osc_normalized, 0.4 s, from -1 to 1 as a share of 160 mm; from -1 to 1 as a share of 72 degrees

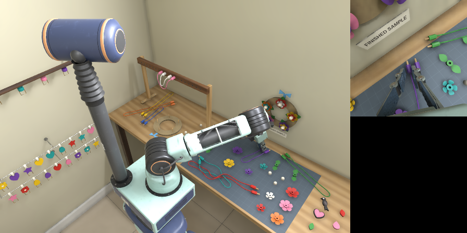R 664 -98 29, 36 -13 -93, -35 -94 0, 21. Base. Camera -325 -507 1123, 51 57 -65, 71 -70 -7

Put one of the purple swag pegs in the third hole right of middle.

[0.000, -0.009, -0.042, 0.000, 0.000, 0.000, 1.00, 0.000, 0.000, 0.000]
